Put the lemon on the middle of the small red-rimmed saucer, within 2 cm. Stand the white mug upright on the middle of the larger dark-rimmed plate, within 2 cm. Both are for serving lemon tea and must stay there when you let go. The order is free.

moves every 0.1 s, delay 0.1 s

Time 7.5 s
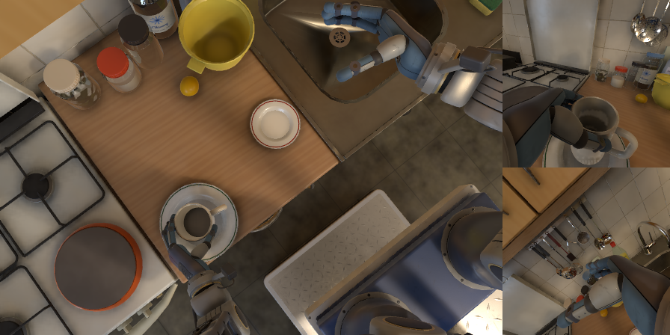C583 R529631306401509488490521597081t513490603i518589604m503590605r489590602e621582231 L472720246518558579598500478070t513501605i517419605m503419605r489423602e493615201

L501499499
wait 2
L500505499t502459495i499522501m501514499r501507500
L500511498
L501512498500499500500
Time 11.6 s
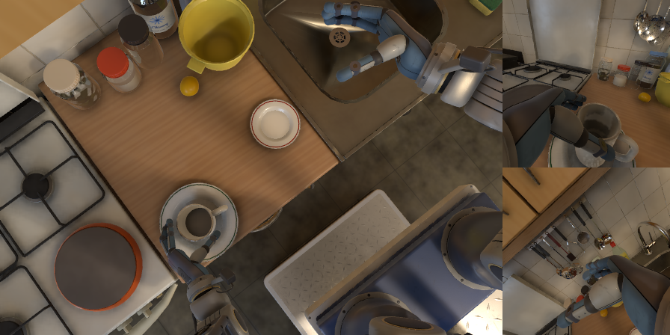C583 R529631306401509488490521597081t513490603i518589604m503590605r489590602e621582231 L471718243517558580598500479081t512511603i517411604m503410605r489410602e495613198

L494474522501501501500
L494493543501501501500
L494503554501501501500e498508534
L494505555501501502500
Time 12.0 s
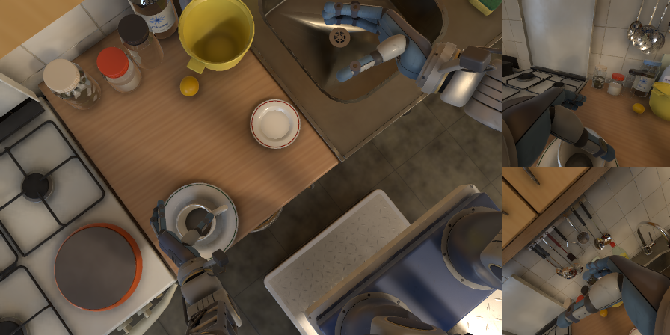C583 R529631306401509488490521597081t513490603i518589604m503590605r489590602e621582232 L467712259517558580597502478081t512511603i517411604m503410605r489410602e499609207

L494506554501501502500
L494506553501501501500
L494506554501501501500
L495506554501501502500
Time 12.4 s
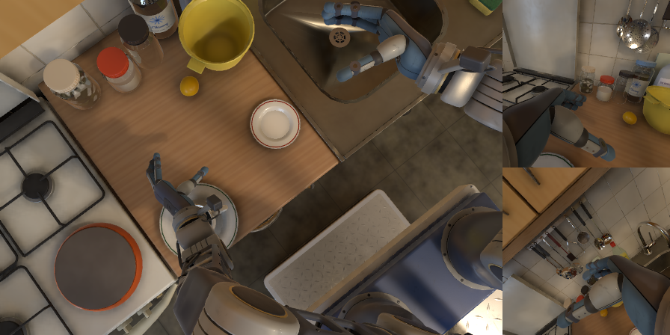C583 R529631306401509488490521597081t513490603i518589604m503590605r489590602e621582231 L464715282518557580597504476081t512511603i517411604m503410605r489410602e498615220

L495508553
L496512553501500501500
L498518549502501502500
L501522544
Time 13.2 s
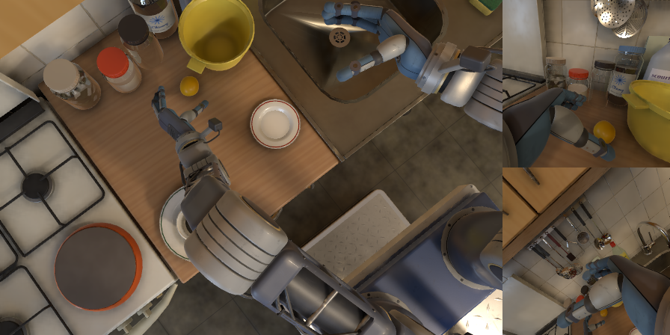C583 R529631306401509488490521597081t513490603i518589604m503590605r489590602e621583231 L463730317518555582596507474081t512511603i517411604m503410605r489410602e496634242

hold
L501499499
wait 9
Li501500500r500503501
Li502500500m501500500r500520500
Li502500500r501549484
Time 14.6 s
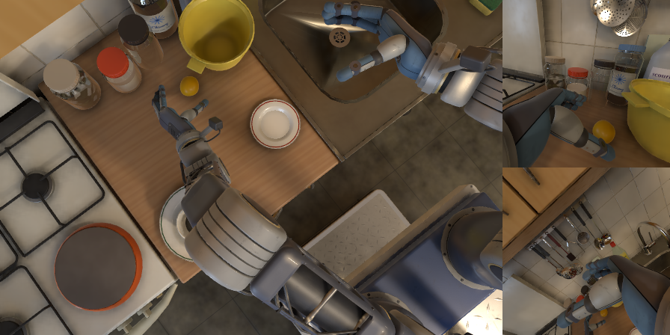C583 R529631306401509488490521597081t513490603i518589604m503590605r489590602e621583231 L463730317518555582596508474081t512511603i518411604m503410605r489411602e496635242

Li502500500m502500500r502552463
Lr503535457
hold
hold
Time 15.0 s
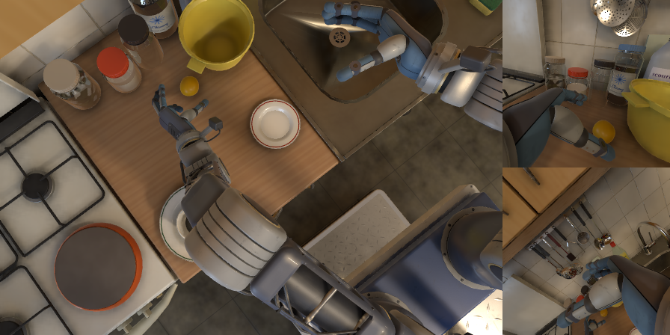C583 R529631306401509488490521597081t513490603i518589604m503590605r489590602e621583231 L463730317518555582596508474081t512510603i520411604m505410605r491467565e496635242

Lr500500495
Lr500499496
hold
hold
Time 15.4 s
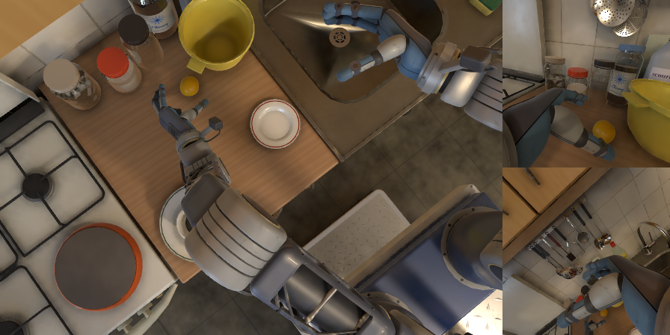C583 R529631306401509488490521597081t513490603i518589604m503590605r489590602e621583231 L463730317518555582596508474081t512510603i520411604m505410605r492466556e496635242

hold
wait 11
L502506504t500485501i500514501m500511500
L503514509i500515501m500512500
L504519513499500500500t500490501m500511500
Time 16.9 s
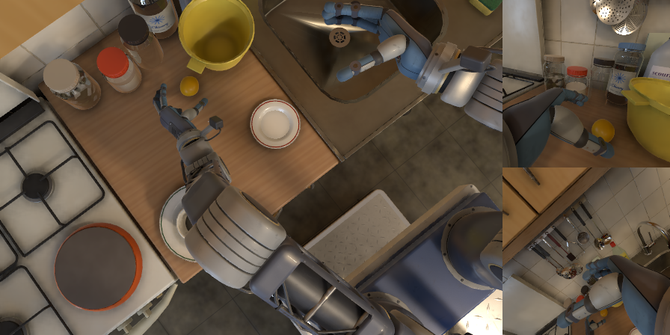C583 R529631306401509488490521597081t513490603i518589604m503590605r489590602e621583231 L464733319518555582596508474067t512500605i520422606m505418605r492466555e496638244

L503519514t500496500
L503516512m500505500
L503511508t501493500i500502500m500501500
L502508506t500499500i499500500m500503500
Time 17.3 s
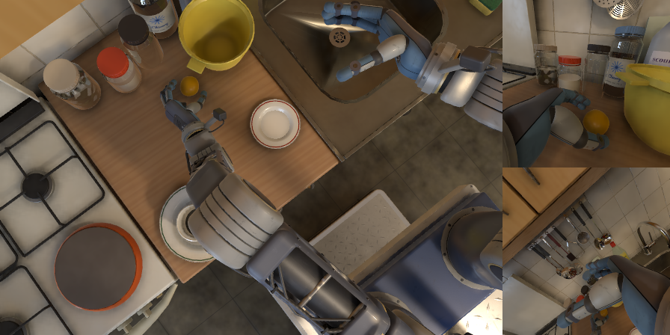C583 R529631306401509488490521597081t513490603i518589604m503590605r489590602e621583231 L465741324518556581596507474058t512495605i520426605m505425605r492466555e496645249

L502506505i500499500
L502503503t500502500i500499500
L501500501
hold
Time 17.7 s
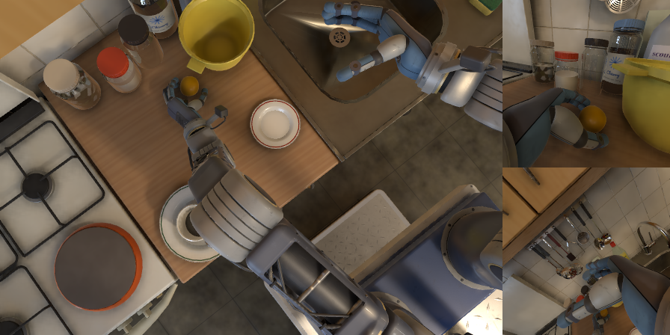C583 R529631306401509488490521597081t513490603i518589604m503590605r489590602e621583231 L465743326518556581596507474057t513495605i520426605m505426605r492466555e496647250

hold
Lt500495500i500506500m500506500
Lt500489500i500512500m500512500
Lt500489500i500512500m500512500
L501499499t500489500i500512500m500512500
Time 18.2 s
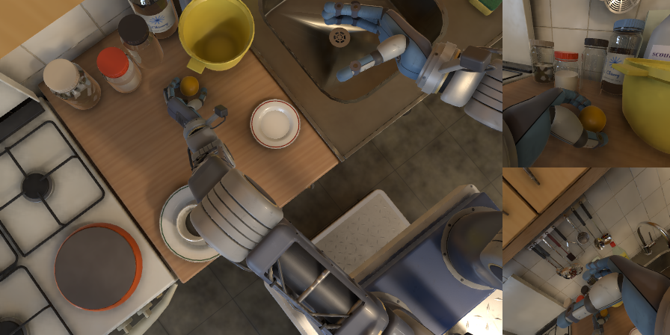C583 R529631306401509488490521597081t513490603i518589604m503590605r489590602e621583231 L465742326518556581596507474043t513489605i520434605m505434606r492466555e496647250

Lt500501500i500501500m500501500
Lt500494499i500502499m500502498r500500499
Lt501487498i499504499m500505498r500500497
Lt501482496i499507498m500508497
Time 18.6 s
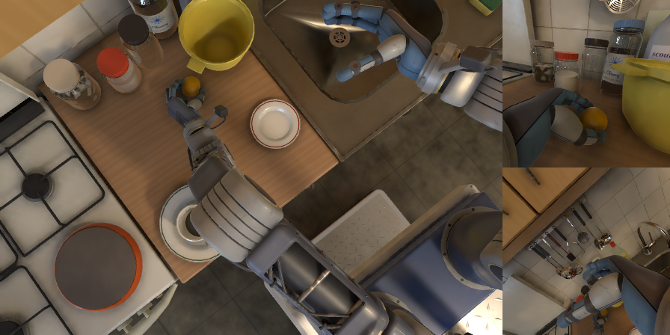C583 R529631306401509488490521597081t513490603i518589604m503590605r489590602e621583231 L465742326518556581596507474038t513488605i520437605m505437605r492466555e496647250

L501497499i499507499
L503489498500501500500t501482496i499510498m500510497r500500498
L507479496t501483497r500500498
L516472493500501500500r500500498
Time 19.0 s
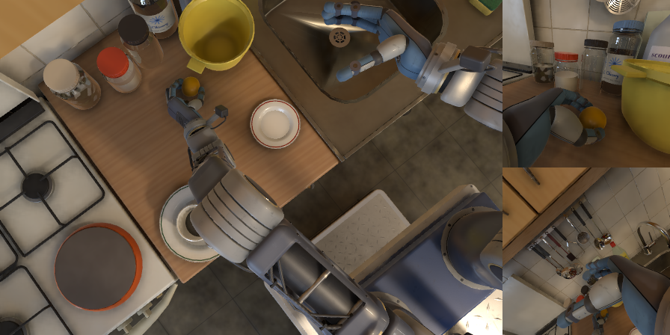C583 R529631306401509488490521597081t513490603i518589604m503590605r489590602e621583231 L466740325518556581596507473035t513485604i520438605m505437605r492466552e497643249

L526470489499502500500r500500498
L536476484499503500500
L543484480499502501500i499508499r500500498
L547492479499502501500
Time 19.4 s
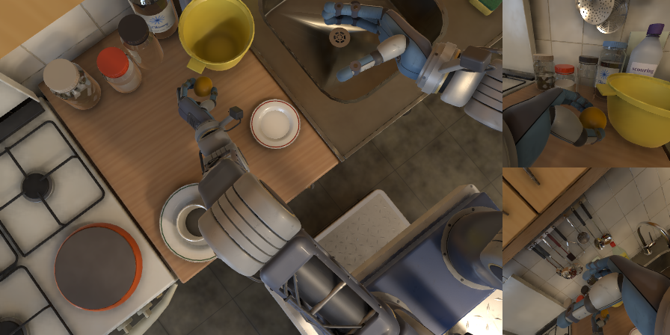C583 R529631306401509488490521597081t513490603i518589604m503590605r489590602e621583231 L479729320520557580595507471035t513486604i520438605m506438605r492466550e503630247

L547496479499502500500
L547499479499502500500m499509498r500499499e515492508
L547501479499502500500e515496511
L545505480499502500500
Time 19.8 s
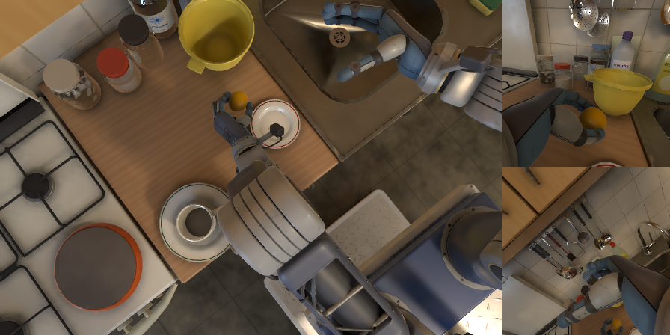C583 R529631306401509488490521597081t513490603i518589604m503590605r489590602e621583231 L499728311522558578594507468035t513486604i520438605m505438605r492466548e510626250

L541509482499502500500r499499499
L532514486499502500500
L520516490
L510510495500501500500
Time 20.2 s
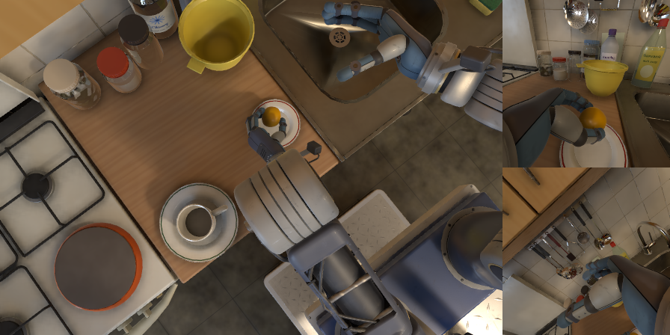C583 R529631306401509488490521597081t513490603i518589604m503590605r489590602e621583231 L515733304524560576594507465035t513486604i520438605m505438605r491464547e511631256

hold
hold
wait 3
L500499500
hold
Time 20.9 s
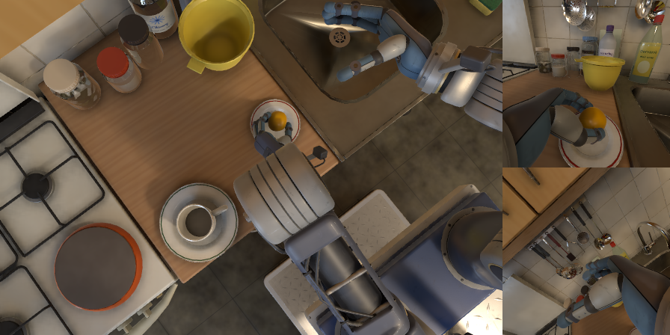C583 R529631306401509488490521597081t513490603i518589604m503590605r489590602e621583231 L516735303524560576593507465035t513486604i520438605m505438605r491464547e511632256

hold
hold
L501506500
L500513500
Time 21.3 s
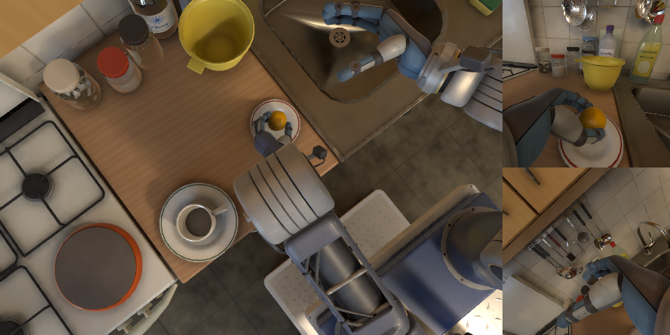C583 R529631306401509488490521597081t513490603i518589604m503590605r489590602e621583231 L516736304524560576593507465035t513486604i520438605m505438605r491464547e511634257

L500513500
L500510499500499501500
L501507499
L501504500500500500500t500487498i500506499m500507499
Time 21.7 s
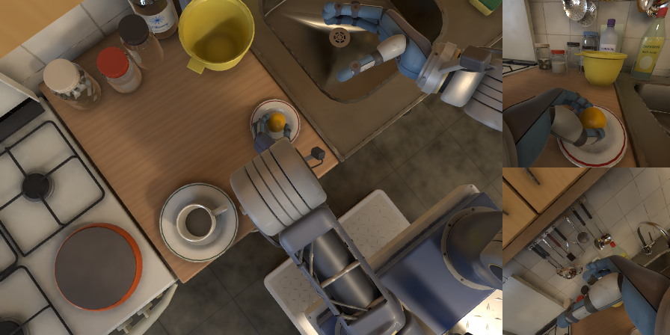C583 R529631306401509488490521597081t513490603i518589604m503590605r489590602e621583231 L516741304523560577594508466035t513486604i520438605m505438605r491464547e510639259

Lt500496500i500502500m500502500
Lt500501500i500499500m500499500
Lt500503500i500497500m500497500
Lt500504500i500495500m500495500
Lt499511499i499487499m500487499r500501504
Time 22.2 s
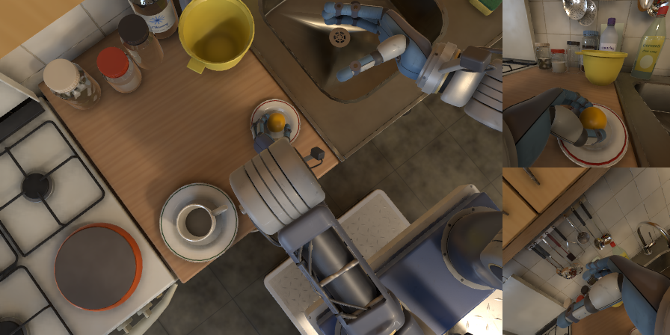C583 R529631306401509488490521597081t513490603i518589604m503590605r489590602e621583231 L516741304524560577594507465040t513489605i520436605m505436606r491464547e510639259

Lt500509500i499488500m500490500
Lt500505500i500493500r500501505
Lr500501505
hold
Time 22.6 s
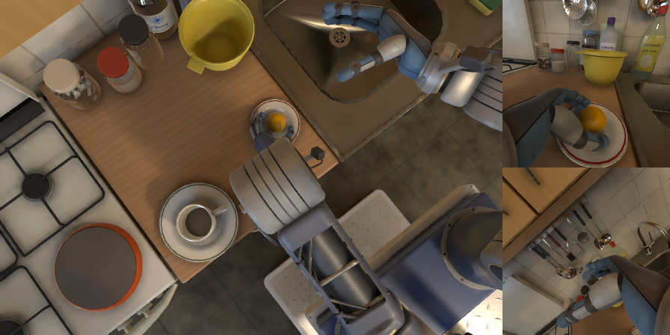C583 R529631306401509488490521597081t513490603i518589604m503590605r489590602e621583231 L516742304524560576594507465060t513497605i520424605m505425606r491466552e510640259

Li500501500
hold
hold
L499490495
L498479490t500506500i500494500m500494500
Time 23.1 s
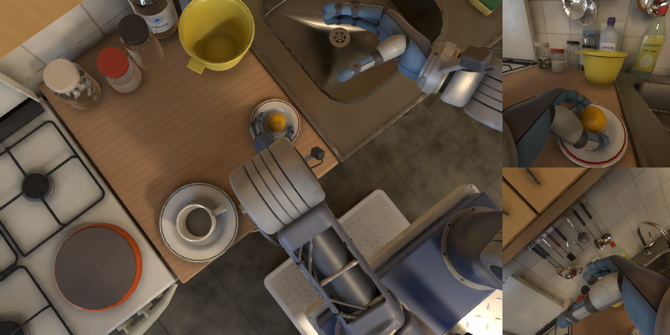C583 R529631306401509488490521597081t513490603i518589604m503590605r489590602e621583231 L516741304524560576594507465059t513496605i520425605m505425606r491466555e510638259

L497468487
L497461488
L498456494
L501454501
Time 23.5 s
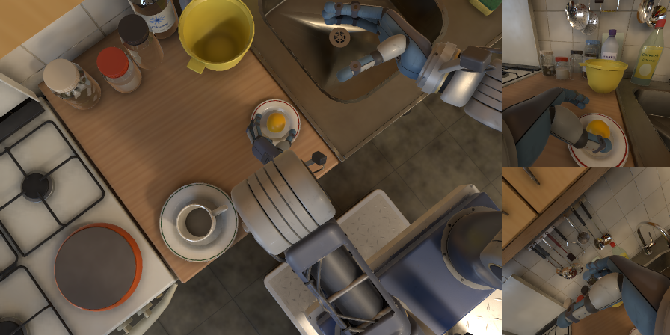C583 R529631306401509488490521597081t513490603i518589604m503590605r489590602e621583231 L514727299524560576594507465070t513502605i520420605m505419606r491466555e513621249

L503459506
L504468509
L502482506
hold
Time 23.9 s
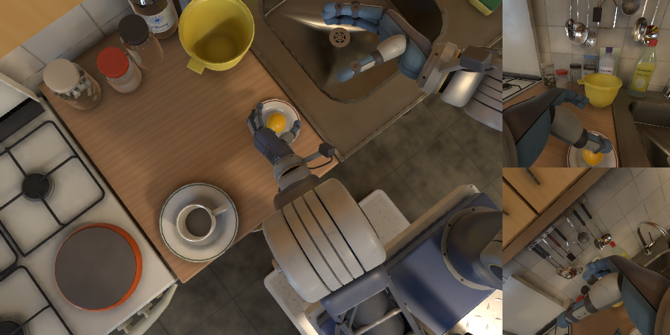C583 R529631306401509488490521597081t513490603i518589604m503590605r489590602e621583231 L515711302524560577594507465071t513503605i520419605m505419606r491466555e521608242

hold
hold
hold
hold
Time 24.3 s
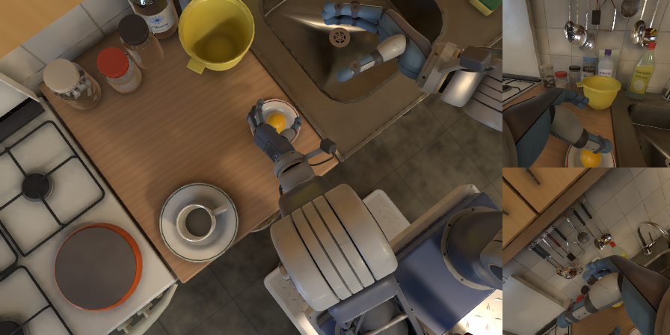C583 R529631306401509488490521597081t513490603i518589604m503590605r489590602e621583231 L515711302524560576594507465071t513503605i520419605m505419606r491466555e521608242

hold
hold
hold
hold
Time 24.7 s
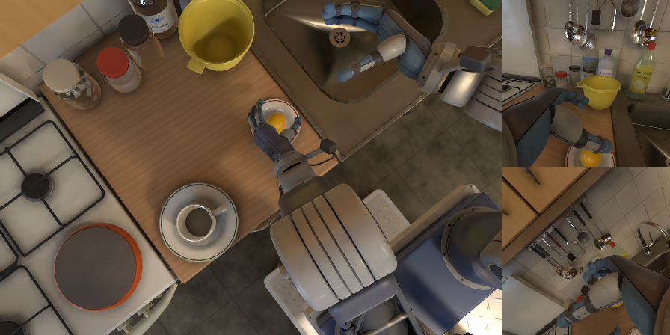C583 R529631306401509488490521597081t513490603i518589604m503590605r489590602e621583231 L515711302524560577594507465071t513503605i520419605m505419606r491466555e521608242

hold
L501499499
done
